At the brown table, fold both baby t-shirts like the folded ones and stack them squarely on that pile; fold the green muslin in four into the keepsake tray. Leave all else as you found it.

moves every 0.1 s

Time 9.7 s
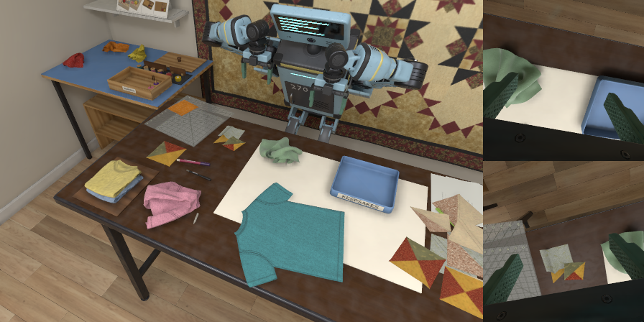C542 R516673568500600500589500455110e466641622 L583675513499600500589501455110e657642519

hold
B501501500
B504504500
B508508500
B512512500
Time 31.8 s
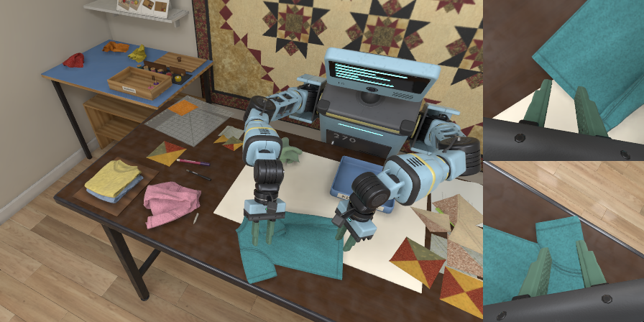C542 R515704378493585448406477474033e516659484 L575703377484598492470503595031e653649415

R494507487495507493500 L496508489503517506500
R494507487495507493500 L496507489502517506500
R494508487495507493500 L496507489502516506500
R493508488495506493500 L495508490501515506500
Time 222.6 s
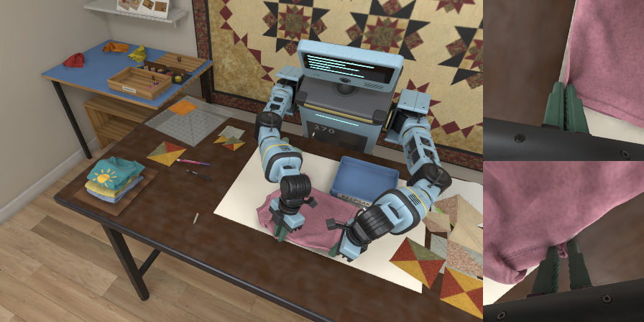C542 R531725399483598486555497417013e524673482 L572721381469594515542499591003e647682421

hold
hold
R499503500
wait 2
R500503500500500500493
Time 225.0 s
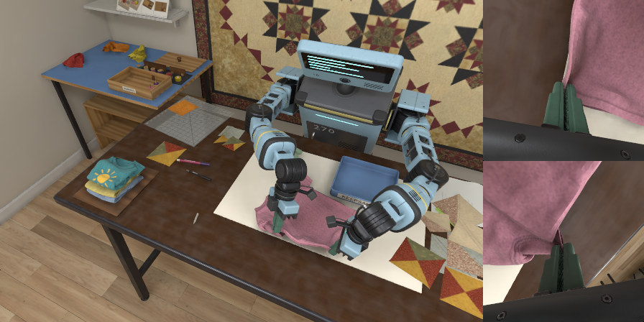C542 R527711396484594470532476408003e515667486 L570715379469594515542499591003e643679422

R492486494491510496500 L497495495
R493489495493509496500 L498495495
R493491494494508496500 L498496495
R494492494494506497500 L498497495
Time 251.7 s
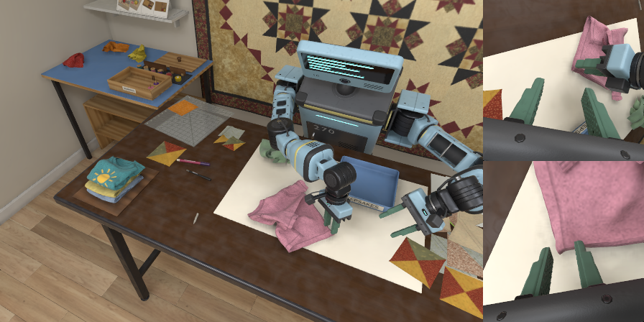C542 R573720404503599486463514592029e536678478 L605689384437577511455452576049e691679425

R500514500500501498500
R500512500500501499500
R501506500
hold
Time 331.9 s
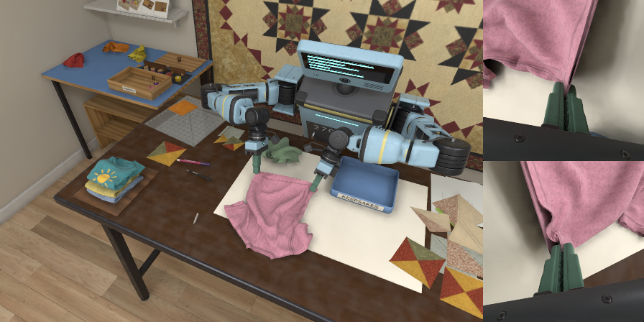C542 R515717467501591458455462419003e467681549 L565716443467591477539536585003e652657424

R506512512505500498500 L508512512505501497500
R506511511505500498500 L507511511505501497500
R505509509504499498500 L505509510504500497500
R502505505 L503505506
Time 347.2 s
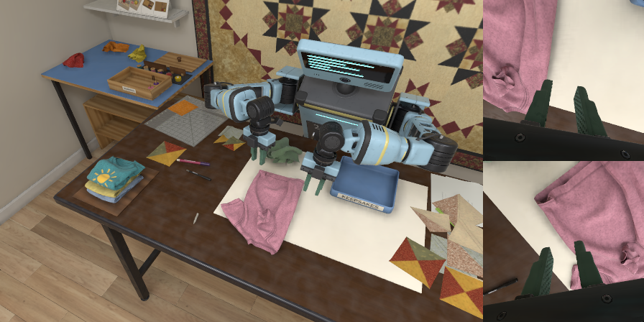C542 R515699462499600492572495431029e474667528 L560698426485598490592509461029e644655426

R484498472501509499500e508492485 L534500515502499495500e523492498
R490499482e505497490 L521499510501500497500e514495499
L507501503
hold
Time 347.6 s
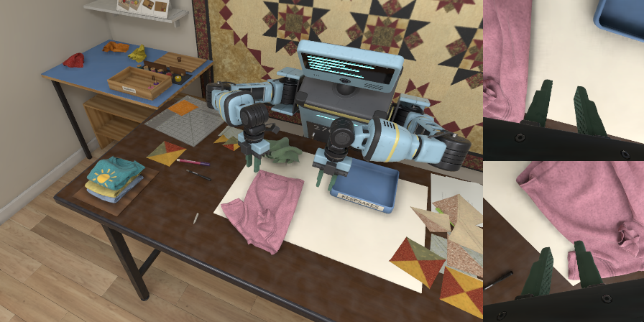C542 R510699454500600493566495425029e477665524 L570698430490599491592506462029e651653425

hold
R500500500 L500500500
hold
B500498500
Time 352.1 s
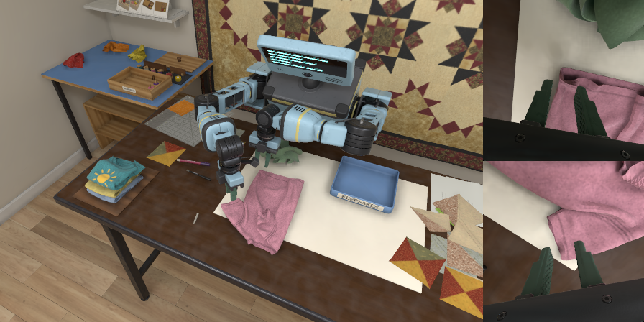C542 R491714435500600498544498410029e466670508 L519715475492599490592503461029e591656445

R495517499500498500500 L498515499
R496519500500498500500 L498516499
R497519500500498500500 L498516499500501499497
R497516500500498500500 L498514499
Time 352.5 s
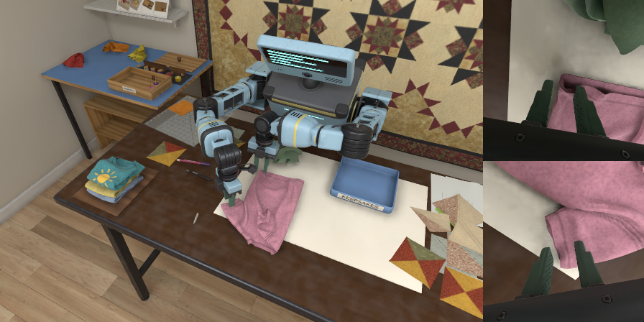C542 R489722434500600498546498411029e465674508 L518722474493599489592502460026e590659445

R497513499 L499511499
R499507499500499500500
R500502500 L500502500
hold
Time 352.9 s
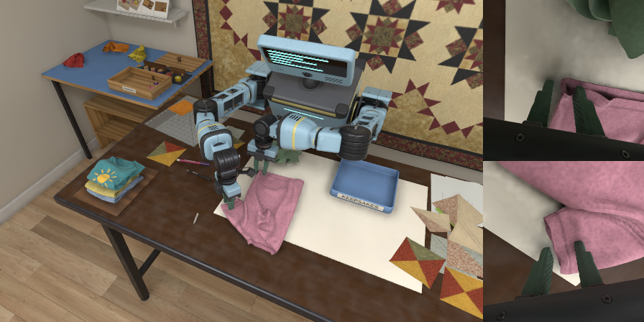C542 R488726434500600498548498412029e465676508 L518725474493599489592502460026e589661445

hold
R500501500500500500495 L500502499500500500497
hold
R500501499
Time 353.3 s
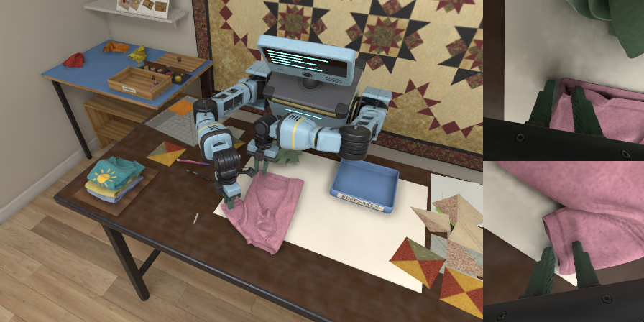C542 R488726434500600498548498412024e464676508 L518725474494599489592501460023e589661445

hold
R500501499500500500496 L500502499500500501497
hold
hold
hold
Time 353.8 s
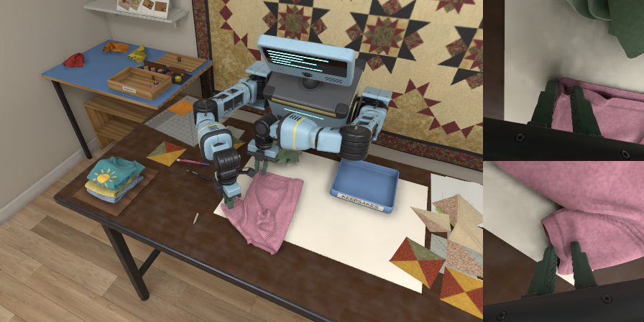C542 R488726434500600498548498412020e465676508 L518725474493599489592502460020e589661445

R500501499501500500497 L501502499500500500496
hold
R500501499500500500500
hold
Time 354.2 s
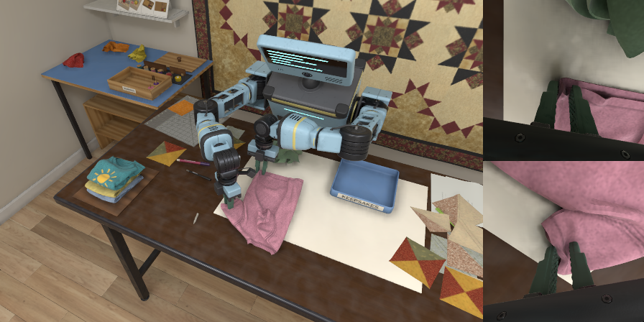C542 R488726434500600498548498412017e465676508 L518725474493599489592502460016e589661445

R500501499500500500496 L501502499500500500497
hold
hold
hold
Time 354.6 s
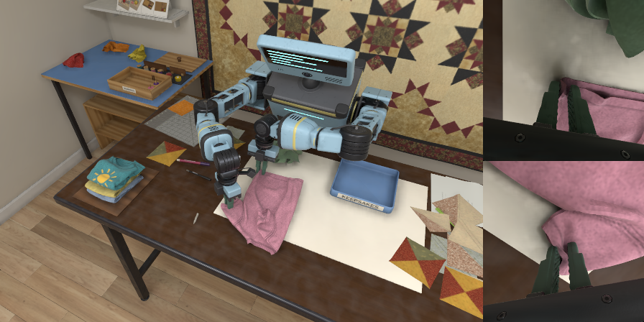C542 R488726434500600498548498412013e465676508 L519725474493599489592502460013e590661445

R501501499500500500494 L501502499500500500493
R502501497500500500494 L503502499500500500494
R501501497 L503502499500500500495
hold
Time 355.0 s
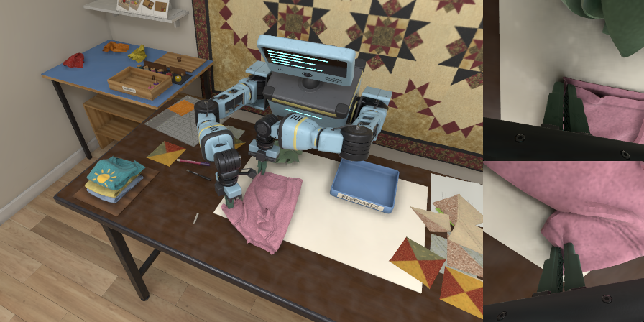C542 R489726433500600498548498412005e466676507 L520725474493599489592502460003e590661444

hold
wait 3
R500498500 L500501499
R500495500 L500500499
R500492499 L500498499
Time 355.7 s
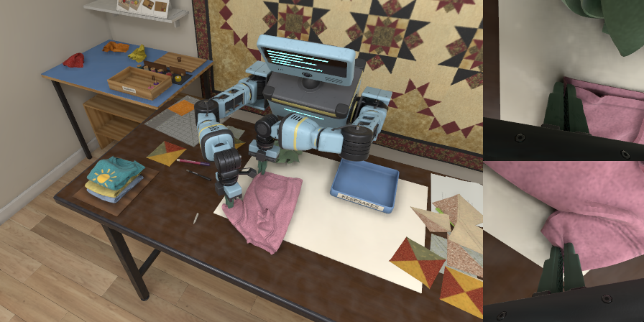C542 R489725433500600498548498412004e466675507 L520725473493599489592502460003e590661444

R501490499500499500500 L501497500500500501500
R502489499 L501496500
R502490499499499500500 L500496500
R503490499499498500500 L500496499500500501500
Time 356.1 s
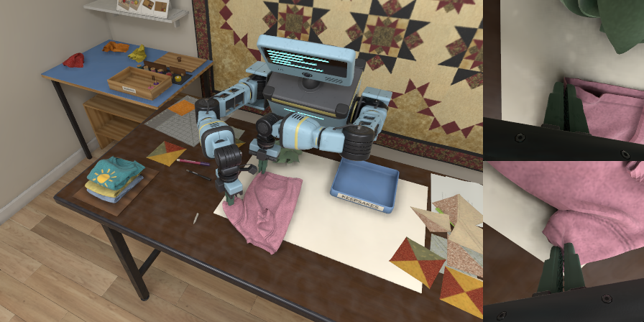C542 R490720432500600497549498413004e467673507 L520723473493599489592502460003e591660444

R503488499 L500496499
R504487499499498500500 L501495500500500501500
R505488499499497501500 L502495500
R507487498499497501500 L502496499499501501500
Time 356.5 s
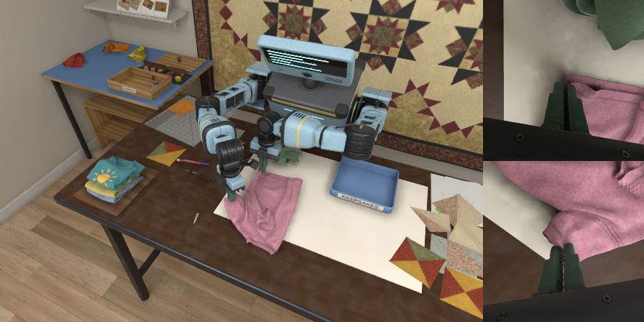C542 R491715432500600496552497415004e468670507 L520721473491599489592504460003e592659444

R510485496499496500500 L503496499499501502500
R514484494498495500500 L504495498500500502500
R517484493498495500500 L505494497500500502500
R520485492498494500500 L506494498499500502500
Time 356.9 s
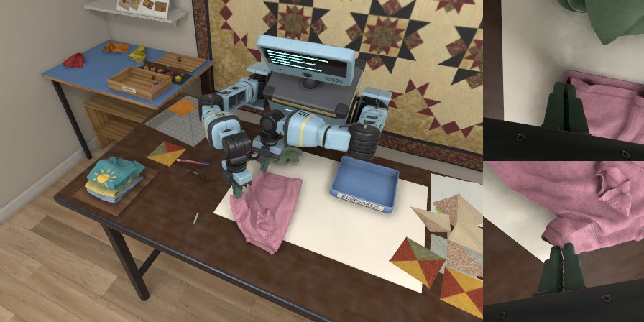C542 R497708430500600494558495418004e471667504 L522719472488599488591506460003e595658443

R521486492498494501500 L506495498499500502500
R521489492497494501500 L507497497500500502500
R520493491497493500500 L507498497500500502500e510496497
R519498491497493500500 L506499497500500502500
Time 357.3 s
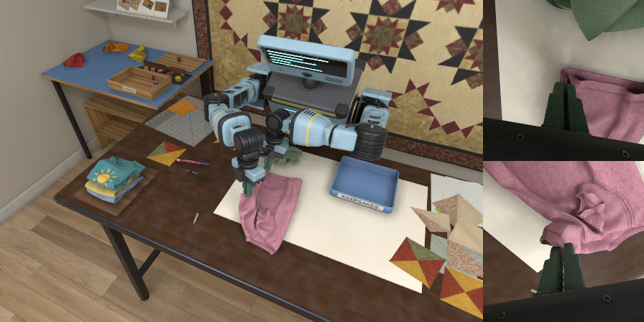C542 R507703426500599490566492425004e477664501 L525717471485598487591509460003e599656441

R518501492497493501500 L506500497500500502500
R518502492497493501500 L506500497500500502500
R518504492497493500500e508499496 L506501497500500502500
R517506493497493500500 L506501497500500502500
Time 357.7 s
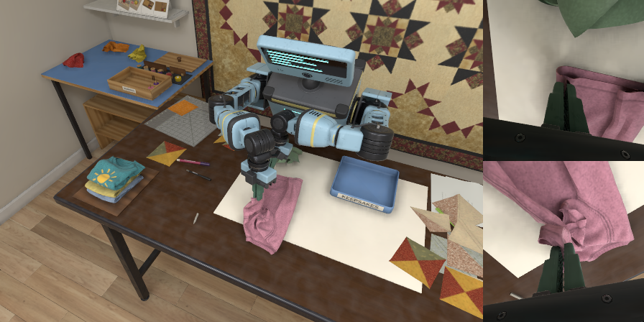C542 R515704423501599485573490433004e482664499 L528717470482597487591511459003e604656440

R516506493497493501500 L506502497499500502500
R514507493497493501500 L505502498499500502500
R514506494497494500500 L505501498500500502500
R512507495497495500500 L505501498500500502500
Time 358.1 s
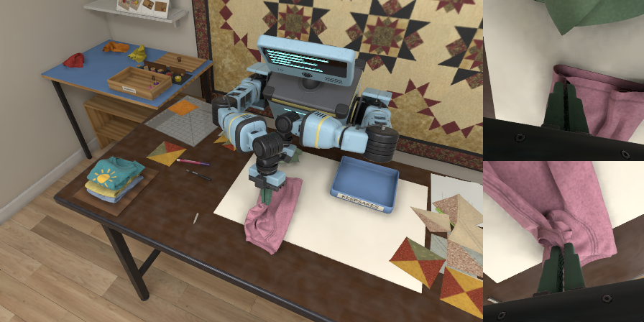C542 R521707420501598481580487441004e485666497 L530718469479597486590514459003e607657438

R512509494497495500500 L505502498500500502500
R511510495498495500500 L504503498500500502500
R510511495498495500500 L504504498500500502500
R508511496497496500500 L504504499500500502500
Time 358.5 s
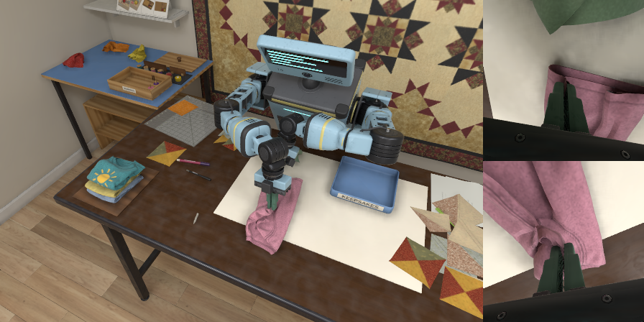C542 R526711418503597478584485448004e486668496 L532719468476596486590516459003e610658437

R507511497497497499500 L503503499
R506509497498497499500 L502503499499500501500
R505508497499497500500 L502503499499500502500
R503505498
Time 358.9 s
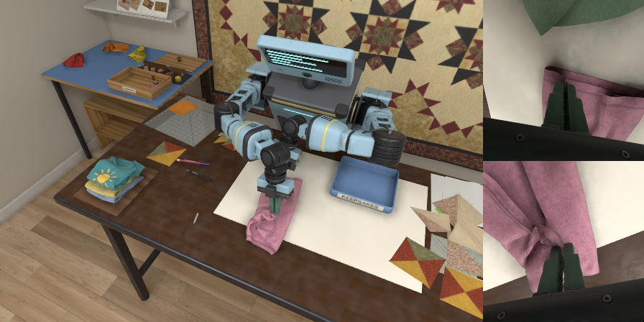C542 R529715417505597475586483453004e486671496 L533720468474595485589518459003e612659436

R501502499
L500500500
hold
R500500500500499500500
R498500499501493503500 L500501500500500499500
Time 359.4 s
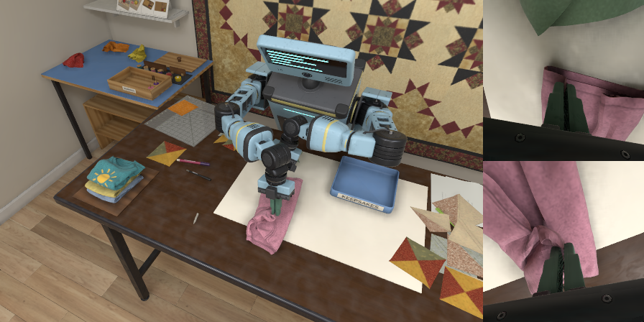C542 R529716416505597475587483453004e487671495 L533721468473595485589518459003e613659436

R495500497501487505500 L500502500500500497500
R495499496502485506500 L500502501499500497500
R495500497502485506500 L500501501499500498500
R495500498502485506500 L500500500500500498500
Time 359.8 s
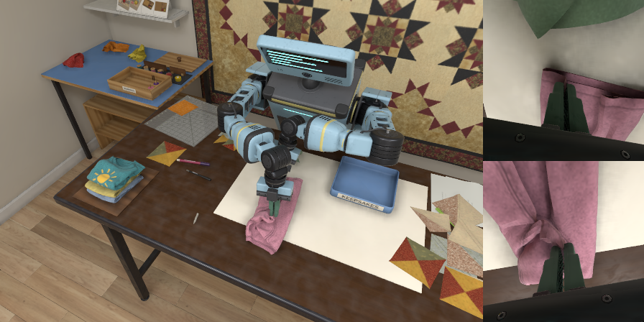C542 R527716415502597478596492473004e490670494 L533721468477596484590515459003e610658437

R495500498502486505500
R496500499501486505500
R497501499501486505500
R497503499502487505500
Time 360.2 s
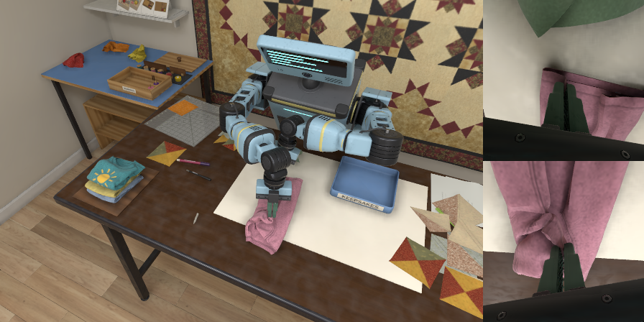C542 R526716414498598480600500494004e492670494 L533721468478596484590514459003e610658437

R497505500502487505495
R497506500501487505500
R497506500501489504500
R499504500501493502500
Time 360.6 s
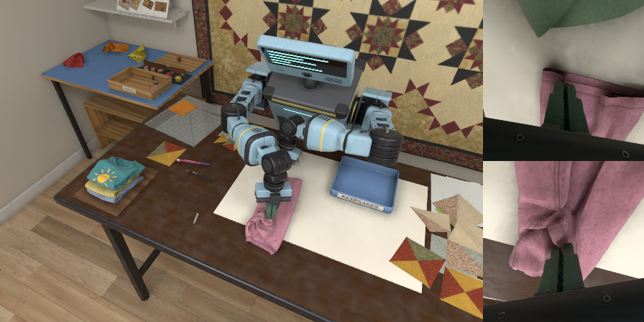C542 R524718414495598481599507513003e493671493 L533721468478596484590514459003e610658437

R500501500
hold
hold
R498497501500503499500 L499499501
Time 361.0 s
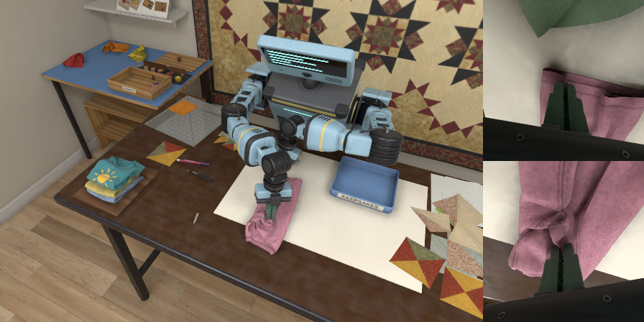C542 R524719414495598482599508515003e493671493 L533721468478596484590514459003e610658437

R496494502500506499500 L498498501
R494492503501507498500 L497497501500500499500
R493491503501508498500 L497497501
R491491503501510498500 L496497501500500499500
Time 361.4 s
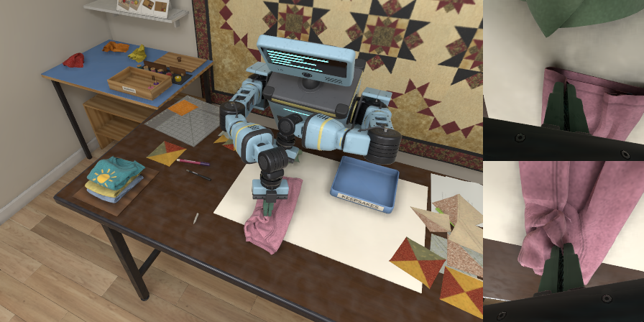C542 R521715415496598483600505503003e491669494 L532720469479597484590513459003e609658437

R491492504501511497500 L496497501
R490493505501512497500 L496498502500500499500
R489494505501512497500 L495498502501500498500
R487496506502513497500 L495498502
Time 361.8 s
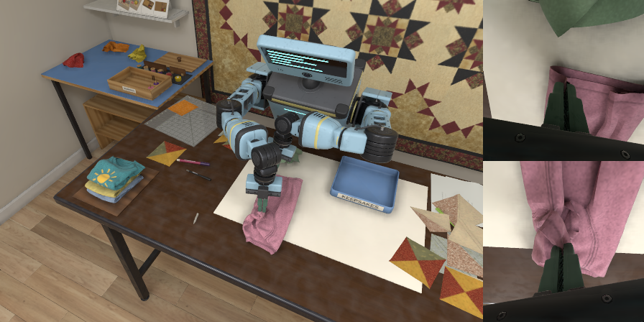C542 R517712417498599485599500485003e488668495 L530719469481597485591511459003e606657438

R486498507502515497500 L495499502500500499500
R485499507502516497500 L495499502500500498500
R483500508502517498500 L494499503501500498500
R481501509502517498500 L494499503501500498500
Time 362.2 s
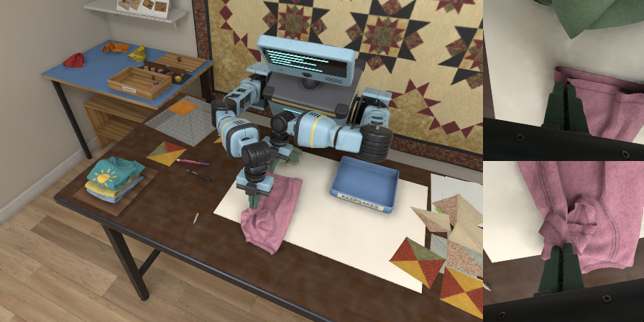C542 R509712421498599489592497461003e484668497 L528718470484598486591509459003e603657440

R480501509502517498500 L494499502501500498500
R481500510502517498500 L494500503500500498500
R482500510502517498500 L494500503500500498500
R482501509502515498500 L495500503500500498500
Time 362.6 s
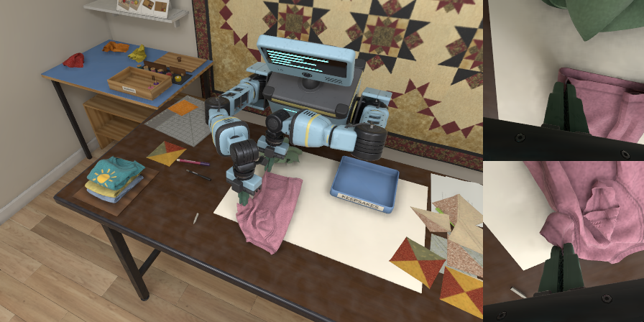C542 R501712425499600492578496438003e477668501 L525718471487598487591506459003e599657441

R483503509503514498500 L495501503501500498500
R485506509502513499500 L495502502
R485508508502512499500 L495502502500500499500
R486509508502511499500 L495503502500500499500
